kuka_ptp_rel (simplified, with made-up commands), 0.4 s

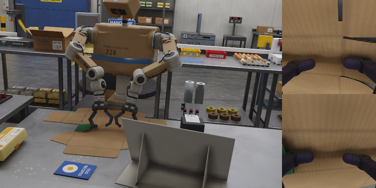R joints 81 -6 -119 65 -44 -13 64, 465 3 12, 31 20 -93, -17 97 16, 42, tips 0 -30 130, 0 28 131. L joints 79 19 -112 90 -48 -27 70, 450 128 14, 35 -14 -93, -5 98 -17, 40, tips 0 29 130, 0 -28 131. Torso joints 545. Base. Camera 1921 477 693, -94 -17 -30, -20 98 6

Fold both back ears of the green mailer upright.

R: PTP_REL {A1 1.40, A2 1.54, A3 -1.61, A4 2.44, A5 1.19, A6 0.48, A7 1.13}
R: GRIP(34.0)
R: SET_thumb({thumb_x 0.0, thumb_y 6.4, thumb_z 1.0})
R: SET_index({index_x 0.0, index_y -5.2, index_z -0.2})
L: PTP_REL {A1 0.94, A2 -1.97, A3 -0.79, A4 -0.85, A5 -0.31, A6 0.76, A7 1.72}
L: GRIP(33.6)
L: SET_thumb({thumb_x 0.0, thumb_y -5.7, thumb_z -0.1})
L: SET_index({index_x 0.0, index_y 5.3, index_z -0.1})
